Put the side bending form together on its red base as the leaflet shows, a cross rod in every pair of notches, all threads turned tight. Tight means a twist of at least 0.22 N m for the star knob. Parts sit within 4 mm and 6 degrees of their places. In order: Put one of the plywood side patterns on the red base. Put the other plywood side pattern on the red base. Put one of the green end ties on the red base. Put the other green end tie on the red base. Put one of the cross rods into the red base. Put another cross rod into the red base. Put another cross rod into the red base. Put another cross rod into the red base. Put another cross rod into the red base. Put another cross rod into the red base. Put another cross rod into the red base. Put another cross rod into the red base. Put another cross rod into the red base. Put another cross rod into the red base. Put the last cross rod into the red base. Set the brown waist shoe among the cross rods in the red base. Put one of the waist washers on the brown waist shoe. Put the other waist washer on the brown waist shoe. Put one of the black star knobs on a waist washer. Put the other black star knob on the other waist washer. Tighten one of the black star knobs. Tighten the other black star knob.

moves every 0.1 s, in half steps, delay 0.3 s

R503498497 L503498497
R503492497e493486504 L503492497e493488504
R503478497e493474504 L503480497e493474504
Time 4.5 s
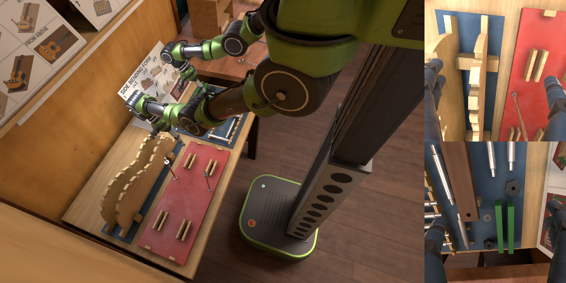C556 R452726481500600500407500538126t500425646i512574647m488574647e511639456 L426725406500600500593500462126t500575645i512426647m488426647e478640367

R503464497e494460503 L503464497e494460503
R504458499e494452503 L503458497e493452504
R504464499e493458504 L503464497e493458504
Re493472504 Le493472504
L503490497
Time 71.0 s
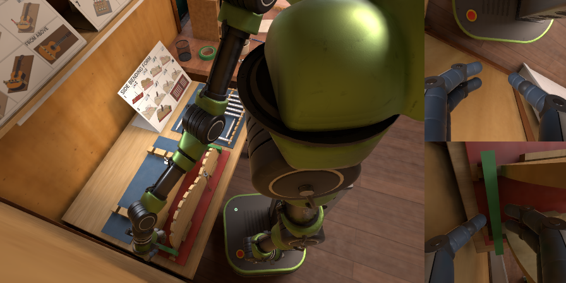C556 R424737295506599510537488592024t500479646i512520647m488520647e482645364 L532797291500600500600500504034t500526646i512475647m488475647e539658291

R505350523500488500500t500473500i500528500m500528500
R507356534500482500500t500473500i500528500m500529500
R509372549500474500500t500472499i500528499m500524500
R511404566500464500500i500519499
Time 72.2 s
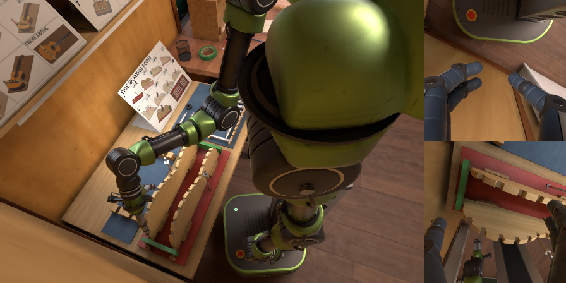C556 R427696320500600510489490599126t500425645i512574647m488574647e493655383 L532797292500600500600500504034t500526646i512475647m488475647e539658291

R514494590499448501500
R516494586497450508500
R514496581494454517500
R515496576492456524500
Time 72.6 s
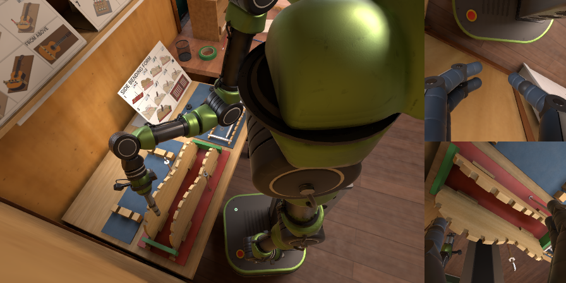C556 R429695334497600508461492592126t500425645i512574647m488574647e496657389 L532797292500600500600500504034t500526646i512475647m488475647e539658291

R516496572491460529500
R516496569493462534500
R515496567495462537500
R515496567500462538500
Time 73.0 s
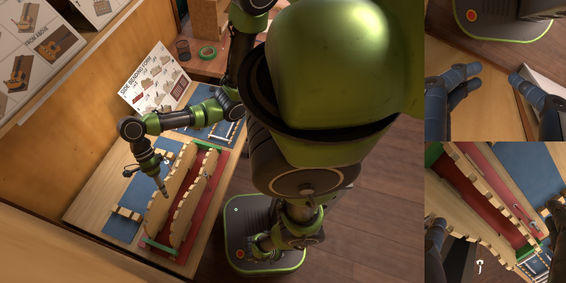C556 R430695346485599501441490580126t500425645i512574647m488574647e504659395 L532797292500600500600500504034t500526646i512475647m488475647e539658291

R515496567504464537500
R514496569507464537500
R514498569509464537500
R513500571514464533500
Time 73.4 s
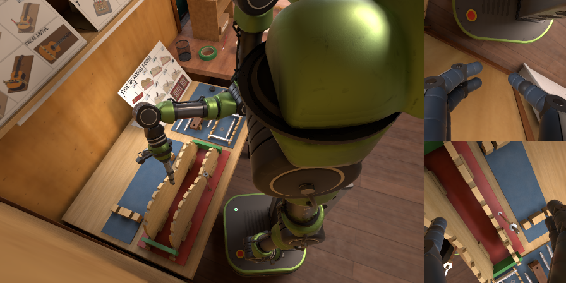C556 R432694356466594494429478567126t500425645i512574647m488574647e516660401 L532797292500600500600500504034t500526646i512475647m488475647e539658291

R512504573518464529500
R512506570520466528500
R512512564521468527500
R512520567524468524500
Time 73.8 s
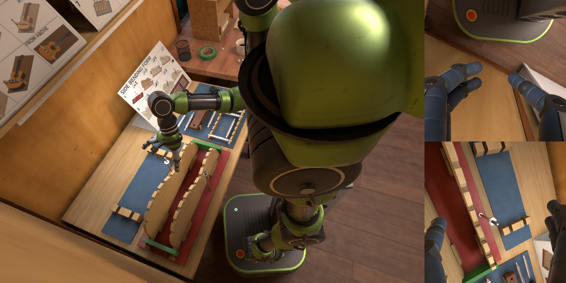C556 R433694367450586491423460550126t500425645i512574647m488574647e528659405 L532797292500600500600500504034t500526646i512475647m488475647e539658291

R513530571529466520500
R512538578533464516500
R513542580536464510500
R512544581538464503500
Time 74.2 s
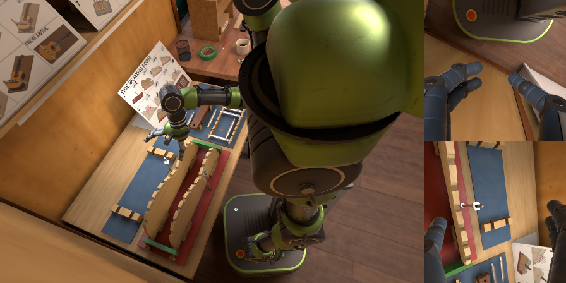C556 R435696378440580491422445530126t500425645i512574647m488574647e537658406 L532797292500600500600500504034t500526646i512475647m488475647e539658291

R512544581540464499500
R512544581538464495500
R512544578537464491500
R510542577535466485500
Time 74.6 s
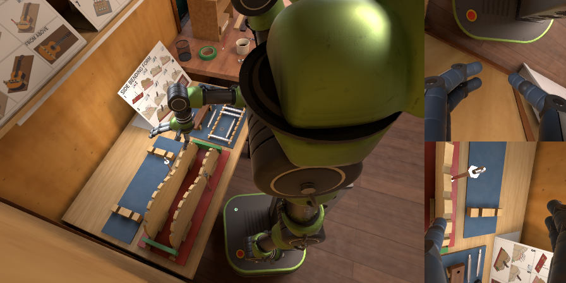C556 R436703391438579494421438502126t500425645i512574647m488574647e542656404 L532797292500600500600500504034t500526646i512475647m488475647e539658291

R508540574532466479500
R506538573531466475500
R506536570528466472500
R508536568526466469500
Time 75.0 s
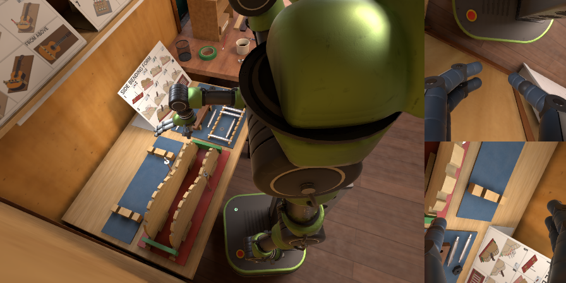C556 R438710404444583498420446475126t500425645i512574647m488574647e541657402 L532797292500600500600500504034t500526646i512475647m488475647e539658291

R507534567523466466500
R505534565519466464500
R504532564515466462500
R505532563510468461500
